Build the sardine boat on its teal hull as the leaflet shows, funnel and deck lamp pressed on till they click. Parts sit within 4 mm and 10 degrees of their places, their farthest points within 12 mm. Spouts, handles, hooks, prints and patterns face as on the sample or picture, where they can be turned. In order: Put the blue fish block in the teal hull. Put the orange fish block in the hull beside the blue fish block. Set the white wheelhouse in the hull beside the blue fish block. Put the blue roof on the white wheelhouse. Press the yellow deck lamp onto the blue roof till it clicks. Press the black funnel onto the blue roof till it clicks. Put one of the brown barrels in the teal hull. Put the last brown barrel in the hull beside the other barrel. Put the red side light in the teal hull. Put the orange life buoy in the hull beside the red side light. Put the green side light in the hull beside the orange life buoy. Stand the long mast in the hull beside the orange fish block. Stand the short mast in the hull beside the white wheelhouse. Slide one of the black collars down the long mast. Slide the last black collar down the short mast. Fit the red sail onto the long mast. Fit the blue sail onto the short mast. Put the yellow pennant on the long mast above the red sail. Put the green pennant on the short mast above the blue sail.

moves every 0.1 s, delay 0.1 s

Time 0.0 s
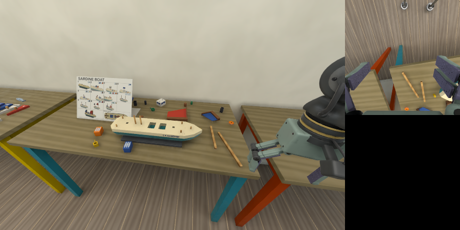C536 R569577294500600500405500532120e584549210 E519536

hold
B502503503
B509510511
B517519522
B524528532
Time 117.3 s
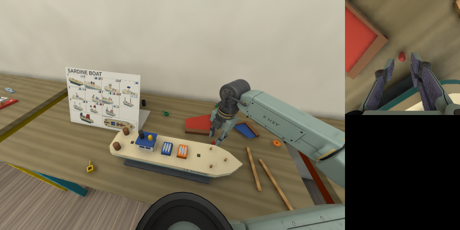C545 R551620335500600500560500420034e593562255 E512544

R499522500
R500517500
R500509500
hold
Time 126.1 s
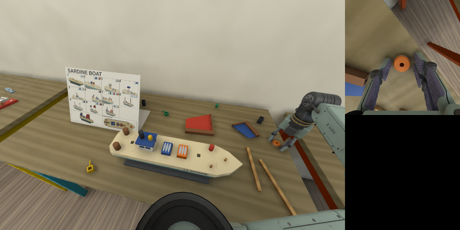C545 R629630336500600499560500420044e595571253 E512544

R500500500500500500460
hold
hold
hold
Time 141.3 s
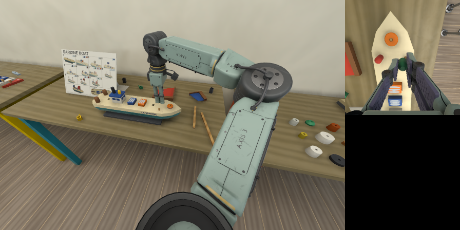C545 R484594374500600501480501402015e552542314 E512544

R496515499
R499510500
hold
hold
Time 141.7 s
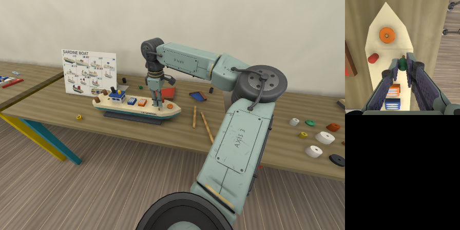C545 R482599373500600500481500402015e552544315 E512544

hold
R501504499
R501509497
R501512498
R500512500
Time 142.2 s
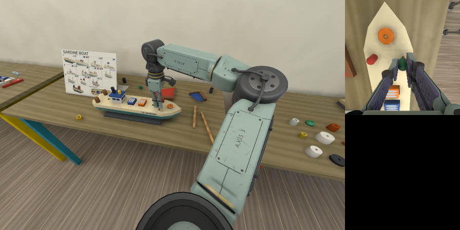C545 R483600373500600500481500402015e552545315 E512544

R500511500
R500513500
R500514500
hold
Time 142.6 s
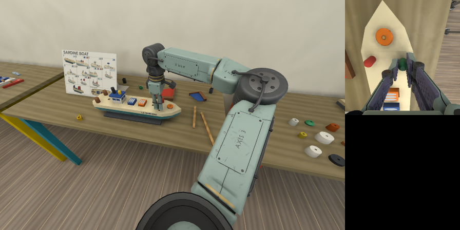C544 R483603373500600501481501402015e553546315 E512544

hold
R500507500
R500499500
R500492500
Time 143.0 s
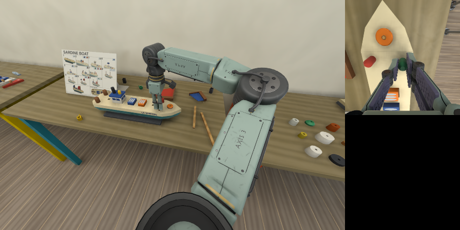C545 R483602373500600501481501402015e553545315 E512544

R500486500
R500489500
hold
hold
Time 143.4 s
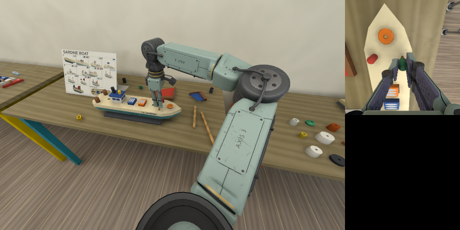C545 R483598373500600500481500402015e552544314 E512544

hold
R499505500
R499510500
R499512500
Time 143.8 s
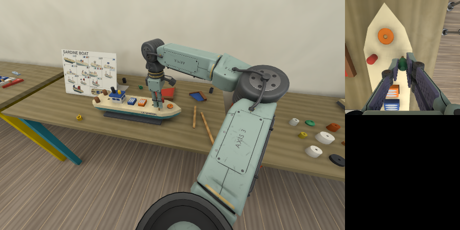C545 R483600373500600500481500402015e552544315 E512544

R500512500
R500511500
R501511500
hold
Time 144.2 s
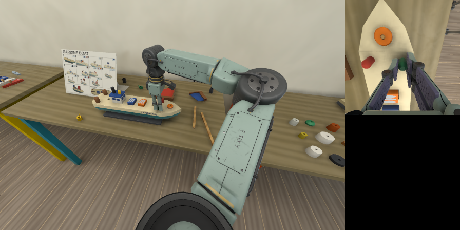C545 R483605373500600500481500402015e553546315 E512544

R501503500
R501501500500500499500
hold
R501500500500500499512
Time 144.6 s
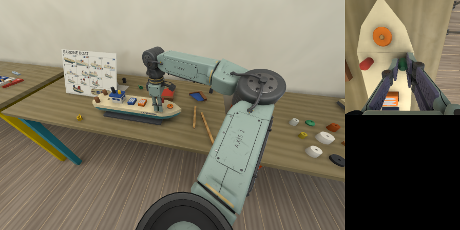C545 R483606373500600501481501402015e553546315 E512544

hold
hold
R500500500
hold
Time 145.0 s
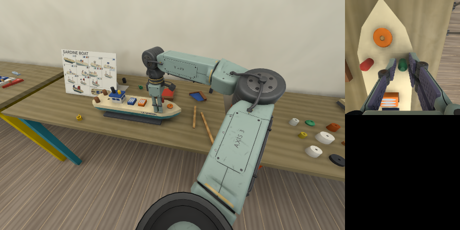C545 R483606373501600501481501402028e553546315 E512544

hold
hold
hold
R500488500
R501477500500499501500
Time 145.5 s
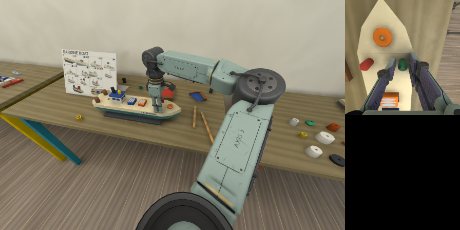C545 R483606373501600500481501402027e553546315 E512544

R505473498500496501500
R512477496500492501500e508497492
R524486493500486502500e520504487
R535494490500479503500e530511481
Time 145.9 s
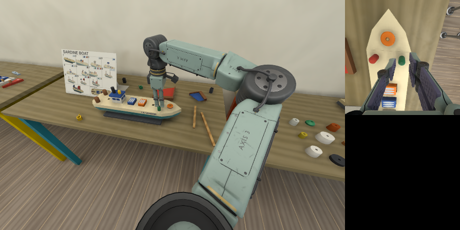C545 R486595372499600501489501401028e554543313 E512544

R542501488499473504500
R543506488499469505500
R539508488499467505500
R537509488498467504503
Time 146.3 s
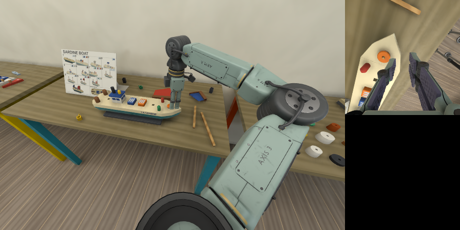C545 R504596367493600498529501404028e568550304 E512544

R536509489497467504500
R534510490497467504500e515513486
R535511489497466503500e512503484
R534511489497467502500e509493483
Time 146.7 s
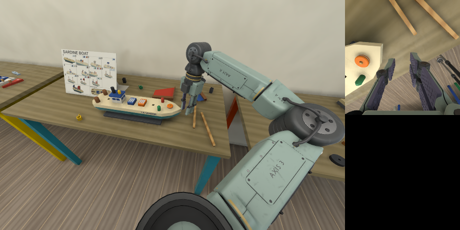C545 R519600362489599490571501430030e577558297 E512544

R536511489496466502500e507495486
R536512488496467502500e506494487
R539517487495467502500e507498487
R540519485495468501500e506494486
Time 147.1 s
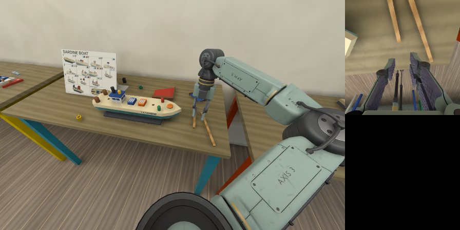C545 R534605357493598480596501471030e580556291 E512544

R535522486496473500500e507499486
R528523488498479500500e507506490
R516524490499487500500
R507522493499493500500
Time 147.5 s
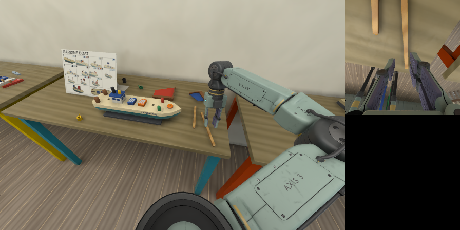C545 R548615352501597474600501507031e583557285 E512544

R502513496
hold
hold
hold
R501509498501500499500
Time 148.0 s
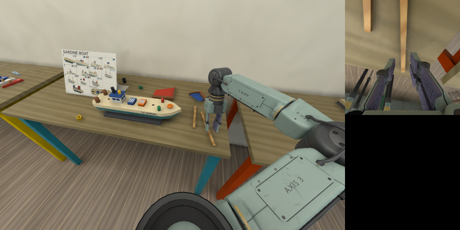C545 R549619350502596474599501511031e585559284 E512544

R502519495
R502522493
R501519494
R500512497
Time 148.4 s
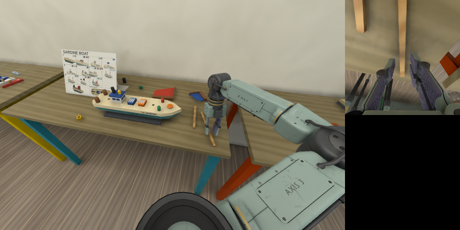C545 R550625349503597474599500511031e586562282 E512544

R500505499
hold
R500500500500500500469
hold
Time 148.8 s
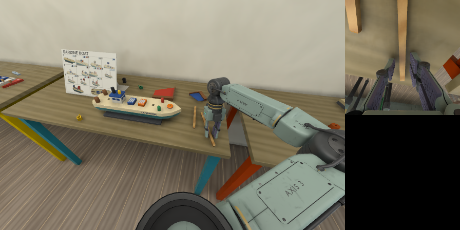C545 R550629348503597474599500511030e587563282 E512544

hold
hold
hold
hold
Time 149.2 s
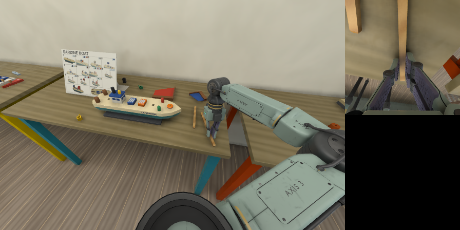C545 R550629348503597474599500511012e587563282 E512544

hold
hold
hold
hold
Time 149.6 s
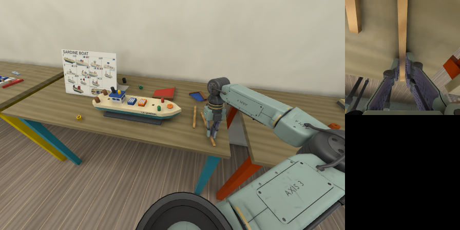C545 R550629348503597474599500511011e587563282 E512544

R500487500
R499473501502500500500
R492458504508501500500
R483449507513503501500
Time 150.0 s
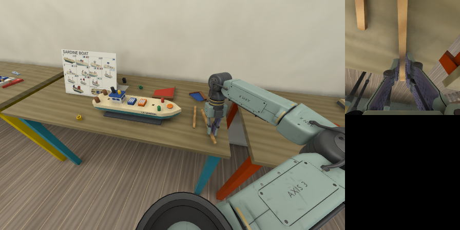C545 R549621348503597477599500510011e586561281 E512544

R475446511519504502500
R468447514524505502500
R462450516528505501500
R458454518530505501500e499486486
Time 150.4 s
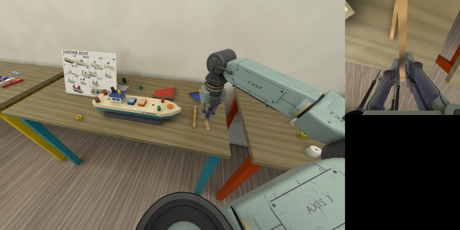C545 R538599353501600507600499504011e586551274 E512544

R452462520532506500500e500500500
R449472523533506500500e498504511
R444483525534506499500e494507526
R442491525534506498500e485501538
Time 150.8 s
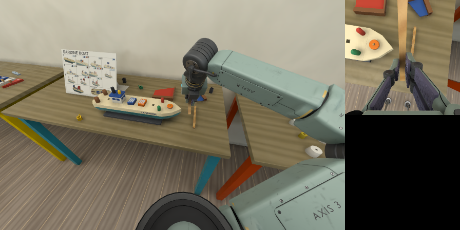C545 R517584362504586551600499495011e585547273 E512544

R439497526533506497500e476504555
R439499525531505497500e463505566
R438500524529505497500e452510573
R441501523526505496500e442505568
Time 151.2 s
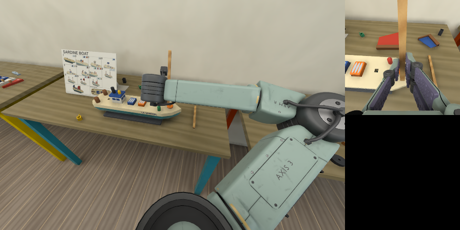C545 R491582372511553584599500487011e575549295 E512544

R452510519520504496500e444502553
R465519513515503497500e452497536
R480525507509501498500e469500522
R493525504505501499500e484506513
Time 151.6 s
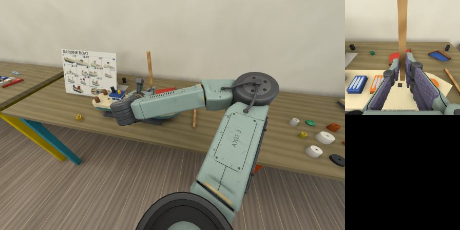C545 R473587378518528594598501481011e552549317 E512544

R499517501
hold
hold
hold
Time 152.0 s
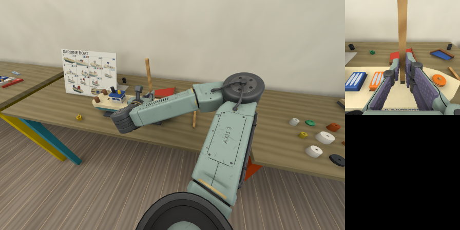C545 R472592379518526595598501481011e548551321 E512544

R501505501
R501510501499500499500
R501513500
R500512500
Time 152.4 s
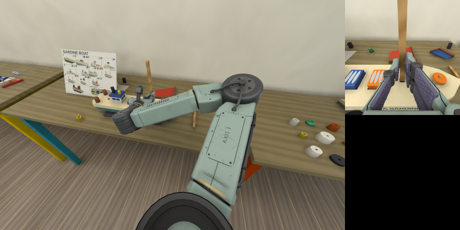C545 R472595379519526595598500481011e547552321 E512544

R500513500
R501514500
R501515500
R501514500499500500500
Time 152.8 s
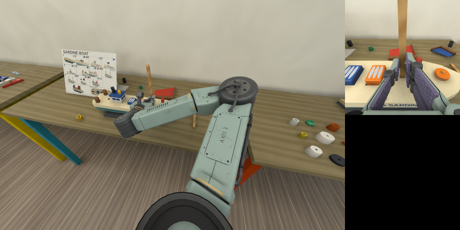C545 R472600379518525595598500481011e547555323 E512544

R501510500
hold
hold
R501505501
R501502501497500500511
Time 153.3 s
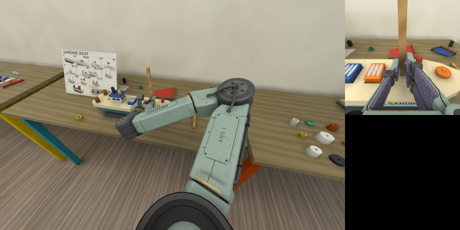C545 R472601379518524595598500481011e546556324 E512544

hold
R501500500
hold
R500499500
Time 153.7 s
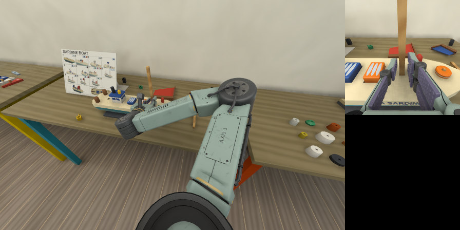C545 R472601379518526595598500481022e547556323 E512544

hold
hold
hold
R498497489
R497492478498500500500
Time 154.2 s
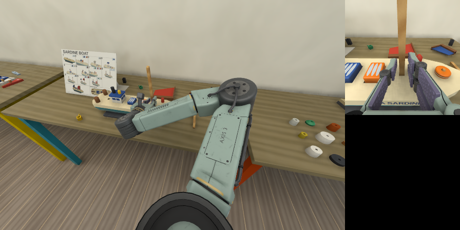C545 R472601379518526595598500481022e547556323 E512544

R501484474495500501500e506489493
R510476480491500502503
R523467490484501503500
R533461500478500504505
